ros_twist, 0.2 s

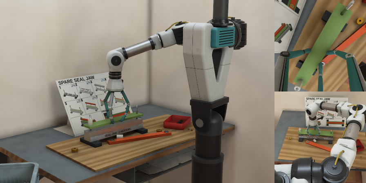R 565 -101 103, 1 1 -100, -99 14 -1, 57, tips 0 -44 199, 24 16 198, -26 16 198. Base. Camera -739 1330 674, 62 -76 -22, -77 -63 0

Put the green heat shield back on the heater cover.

twist: {linear: {x: -0.001, y: -0.005, z: -0.038}, angular: {x: 0.00, y: 0.00, z: 0.00}}
gripper: {position: 0.042}
thumb: {thumb_x: 0.000, thumb_y: -0.030, thumb_z: 0.011}
index: {index_x: -0.004, index_y: 0.054, index_z: 0.011}
middle: {middle_x: -0.007, middle_y: 0.024, middle_z: 0.007}
cmd_vel: {linear: {x: 0.000, y: 0.000}, angular: {z: 0.00}}
